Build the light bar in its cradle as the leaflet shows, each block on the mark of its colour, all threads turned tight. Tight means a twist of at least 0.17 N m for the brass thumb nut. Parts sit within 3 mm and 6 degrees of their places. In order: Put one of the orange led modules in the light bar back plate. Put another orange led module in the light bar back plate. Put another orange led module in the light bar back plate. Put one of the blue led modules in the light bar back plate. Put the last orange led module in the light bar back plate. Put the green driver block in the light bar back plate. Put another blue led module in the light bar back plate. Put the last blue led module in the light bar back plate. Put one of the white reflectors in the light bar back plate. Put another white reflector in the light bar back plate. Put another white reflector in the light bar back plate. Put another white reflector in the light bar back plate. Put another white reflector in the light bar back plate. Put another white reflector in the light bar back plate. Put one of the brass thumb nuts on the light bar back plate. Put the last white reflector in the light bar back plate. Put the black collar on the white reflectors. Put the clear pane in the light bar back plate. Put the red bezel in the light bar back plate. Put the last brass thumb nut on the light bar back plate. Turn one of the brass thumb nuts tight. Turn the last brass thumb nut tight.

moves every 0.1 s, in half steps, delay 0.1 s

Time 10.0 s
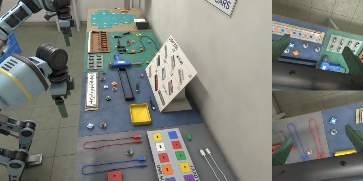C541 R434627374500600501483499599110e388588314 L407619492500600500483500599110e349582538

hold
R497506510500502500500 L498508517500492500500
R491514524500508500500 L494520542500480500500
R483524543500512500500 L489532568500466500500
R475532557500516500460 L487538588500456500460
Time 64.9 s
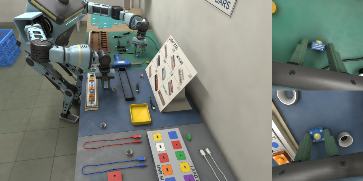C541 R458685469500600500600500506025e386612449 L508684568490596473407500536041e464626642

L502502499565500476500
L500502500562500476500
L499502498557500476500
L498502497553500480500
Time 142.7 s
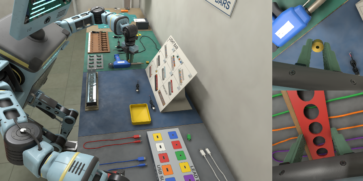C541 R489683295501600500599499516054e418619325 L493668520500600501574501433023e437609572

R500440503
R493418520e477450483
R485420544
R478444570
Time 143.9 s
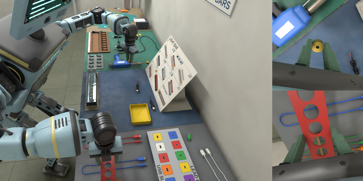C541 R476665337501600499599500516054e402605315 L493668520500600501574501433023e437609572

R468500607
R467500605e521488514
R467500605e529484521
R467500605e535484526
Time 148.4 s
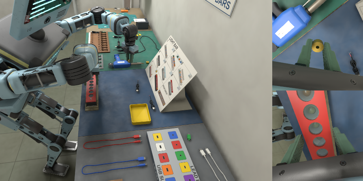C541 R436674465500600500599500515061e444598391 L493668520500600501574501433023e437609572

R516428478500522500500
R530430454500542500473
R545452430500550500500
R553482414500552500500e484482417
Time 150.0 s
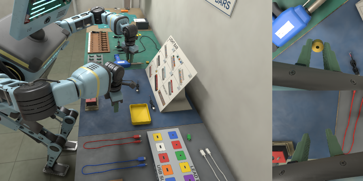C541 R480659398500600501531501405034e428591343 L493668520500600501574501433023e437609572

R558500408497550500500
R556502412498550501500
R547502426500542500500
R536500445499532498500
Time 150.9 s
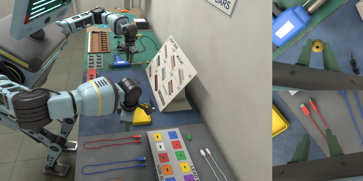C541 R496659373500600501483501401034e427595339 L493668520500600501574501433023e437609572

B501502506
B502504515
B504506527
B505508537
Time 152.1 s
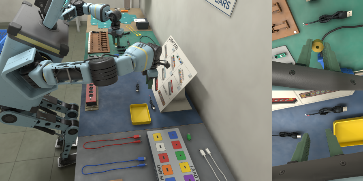C541 R523659451500600501524501403034e471595387 L462668584500600500595501468023e394609608

B510518577
B510517574
B509516570
B508515564
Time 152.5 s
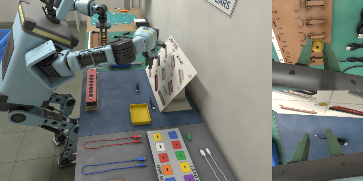C541 R523659498500600501545500411034e488595425 L434668614500600500600500491023e361609621

B507513556
B507511547
B505508537
B504506527
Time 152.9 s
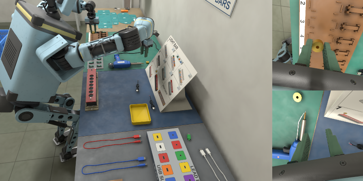C541 R517658531500600500559500419034e494595455 L410668630500600500600500507023e336609626

B502504517
hold
hold
hold
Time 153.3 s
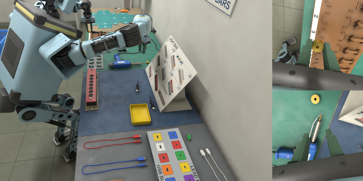C541 R514659539500600500562500422034e495595465 L403668634499600500599501511023e327609627

hold
hold
hold
hold
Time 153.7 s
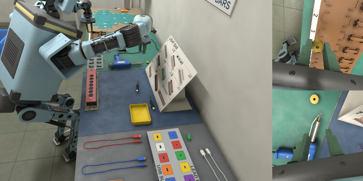C541 R515659539500600501562501422034e495595464 L404668634499600500599501511023e327609626

R504502502
R518514514
R535528526
R551546537
R556558540
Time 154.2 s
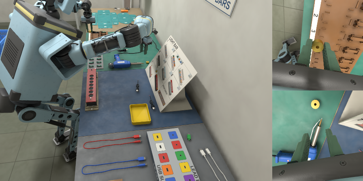C541 R519661542500600501562501422034e495597468 L404668634499600500599501511023e327609627

R541560527
R520550513
R508528504
R501510502
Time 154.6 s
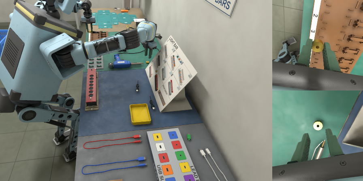C541 R527674547499600500562501422034e494607479 L404668634499600500599501511023e327609627

hold
hold
hold
hold
R502498499
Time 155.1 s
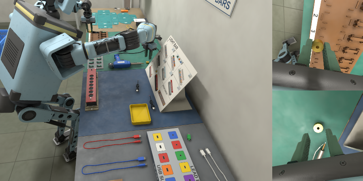C541 R527675548500600501562501422034e494607479 L404668634499600500599501511023e327609627

hold
hold
hold
R499522498
R500544497
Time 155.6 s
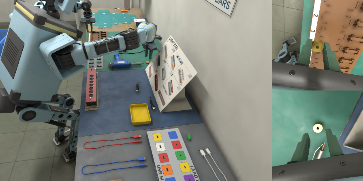C541 R527675547500600501562501422034e494607479 L404668634499600500599501511023e327609627

R500552497
R500542500500498500500
R498528501
R499512498
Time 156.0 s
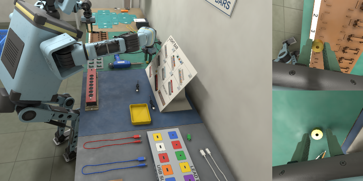C541 R527685547500600501563501422034e494613480 L404668634499600500599501511023e327609627

R500504500
hold
R500500500
R500498500500500500483
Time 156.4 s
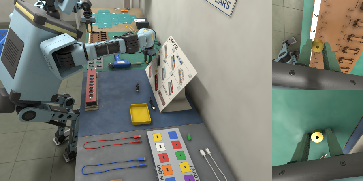C541 R527686547500600501563500422034e494613479 L404668634499600500599501511023e327609627

hold
R500500500
hold
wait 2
R500472500 L506500485
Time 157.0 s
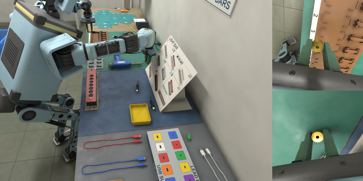C541 R527686547500600501563500422023e494613479 L404668634499600500599501511023e327609627

R502444499500494500500 L513498468
R502426499500464500500 L518498451
R499426498498434501500 L524498442
R496426498498418501500e498462494 L527498437e517498502
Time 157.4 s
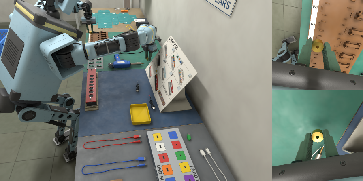C541 R527674547500600501576500435023e494607478 L407668626499600500599501511023e331609627

R494428492500416500500 L528496434e533492500
R481438479500416500500 L528498431
R469452466498414501500 L528498431
R459468456500414503500 L528496434
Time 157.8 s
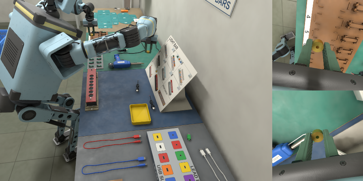C541 R525661545500600500599500485023e494601474 L412667613499600501599501511023e337608626

R454484450501416502500 L528498434
R450494445501416502500e510490430 L526498432e548486494
R449498446498414501500 L526496432
R449500446498414501500 L528496434
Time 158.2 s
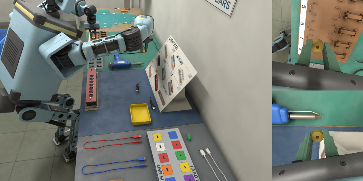C541 R516656534500600501588499547023e497598459 L418667599499600500599501511023e346606625

R450498448500416503500 L528496434
R450500445500416503500 L526498432
R450500445500416500500e498504441 L526498432
R449500446500416500500e496504445 L528498434
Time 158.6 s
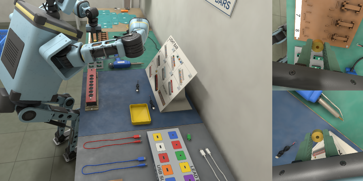C541 R505656522500600500542500591023e497599445 L424666584499600501599500511023e358605622

R449500446498414501500e494504446 L528498434
R452502446498414501500e493506448 L528498434
R452500446500416503500 L529498433
R450500448500416503500 L528496434
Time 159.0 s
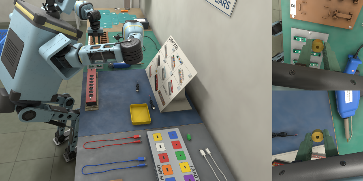C541 R494656511501600500479500598023e496600433 L430666570499600500599500511023e370603617

R449500446498414501500 L526496432
R450508448500414500500 L524498436
R455516451500418500500e487514460 L524498442
R469532466498426501500e493516470 L519498453
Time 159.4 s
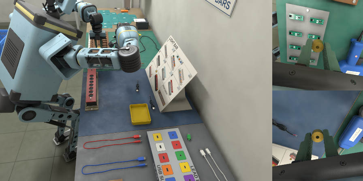C541 R483657499500600500425500566023e494604422 L436665555500600501599500511023e382603609

R484540482498436501500e498516487 L515498466
R494528495498462501500 L508500484
R499510498
R500500500500498500500 L500500500
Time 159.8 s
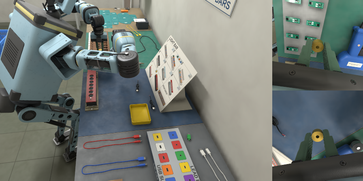C541 R479664494500600500404500527023e493607418 L439665548500600501599500511023e388602604

hold
hold
R500500500 B499500499
B496500491
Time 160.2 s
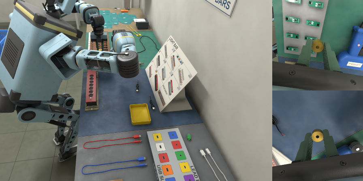C541 R478664494500600500403500526023e493607418 L439665548500600500599500511023e388602604

B488502477
B480503461
B472504448
B467505438
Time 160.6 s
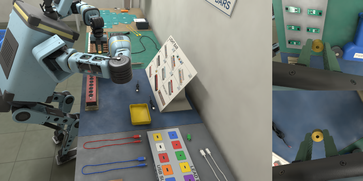C541 R474664481500600500406500534023e485607407 L439665537500600500600500503023e392602600

B465507432
B464507430
B466506434
B470505442
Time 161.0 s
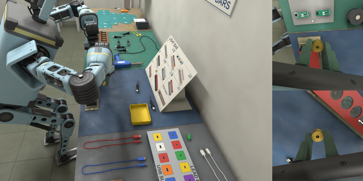C541 R457664450500600500415500553023e454607376 L435665512500600501598500482023e401602583

B476504452
B483503466
B491501483
hold
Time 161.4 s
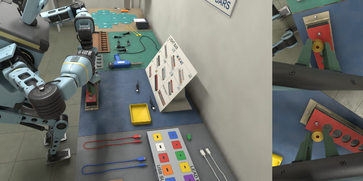C541 R443664432500600500422500563023e427607358 L429665497500600501595500470023e406602570

hold
hold
hold
hold
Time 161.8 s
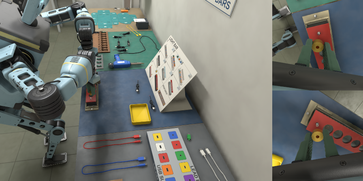C541 R444664432500600500422500563023e426607357 L430665497500600500595500470023e406602570

hold
hold
R496512495500492500500 L506510511500492500500
R491522492500484500500 L509518518500486500500
R492526493502484499500 L507526515500488500500
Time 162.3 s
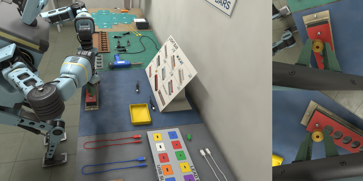C541 R444665432500600500421500561023e426607357 L430665498500600501596500472023e406603570

R498524497502490499500 L502528506500494500500
R500518500 L500520500
R500510500500498500500 L500510500
R500508500 L500508500
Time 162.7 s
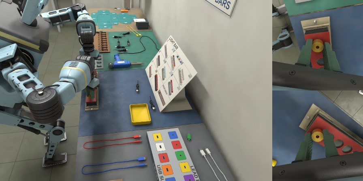C541 R443670431500600500416500555023e425610356 L431671500500600500597500478023e406606572

R500508500 L500508500
hold
hold
hold
